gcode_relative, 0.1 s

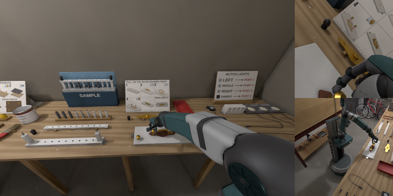R 495 244 905, 0 0 -100, 89 46 0, 3, tips 3 33 124, 27 59 125, 7 43 71. Base. Head 12 31. Camera 28 191 1451, 84 17 -52, 20 -98 0

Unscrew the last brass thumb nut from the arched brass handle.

G91 G1 X0.0 Y0.0 Z0.0 A0.0 B0.0 C0.0 S4.6
M100 (thumb) -0.9 -1.5 0.0
M100 (index) 1.0 1.4 0.0
